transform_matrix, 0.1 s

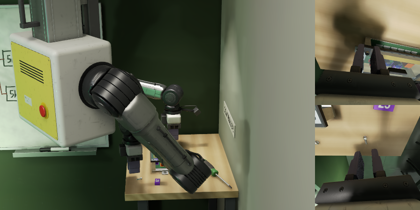R 279 57 51, 0 0 -100, -42 -91 0, 20. L 548 164 66, 0 0 -100, -55 -84 0, 18. Base. Camera -624 -1296 884, 56 75 -34, 80 -61 -2
right matrix: 0.908 -0.419 -0.001 0.279 -0.419 -0.908 0.003 0.057 -0.002 -0.002 -1.000 0.051; gripper: 0.020
left matrix: 0.837 -0.548 -0.001 0.548 -0.548 -0.837 0.002 0.164 -0.002 -0.002 -1.000 0.066; gripper: 0.018
base: 0.000 0.000 0.000

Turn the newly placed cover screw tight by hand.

right matrix: 0.908 -0.420 0.000 0.279 -0.420 -0.908 0.003 0.057 -0.001 -0.002 -1.000 0.051
left matrix: 0.839 -0.544 0.001 0.549 -0.544 -0.839 0.002 0.163 0.000 -0.003 -1.000 0.067; gripper: 0.023
